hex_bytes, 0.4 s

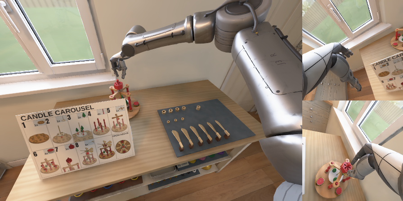R -172 320 577, -5 100 1, -87 -5 49, 11, tips 15 31 135, 16 70 136, 7 47 80, -11 44 71. L -537 161 233, 1 100 0, 41 0 -91, 104, tips 9 10 133, 25 -112 135, 6 -113 135, -11 -113 131. Base. Camera 1387, 0 66 75, 100 0 0

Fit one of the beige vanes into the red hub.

8CB3C19868228AD5F8E5E8008008008008008008008008008008008008088047FC800800800000800800800800800800800800800800800800800800800
